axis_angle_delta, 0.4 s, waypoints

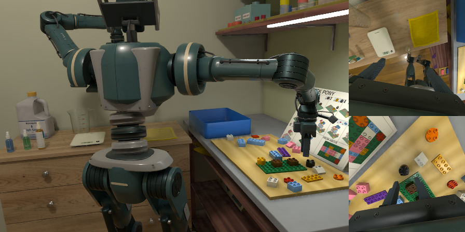R 213 -605 73, -1 0 -100, -100 -5 1, 41. L 380 260 402, 0 0 -100, 0 -100 0, 110. Base. Camera -897 -471 465, 92 32 -23, 32 -95 -4

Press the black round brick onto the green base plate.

right position: 0.4 -2.1 -1.7; rotation: -0.11 0.02 -0.99 3.2
left position: 0.0 0.0 0.0
base: 0.0 0.0 0.0
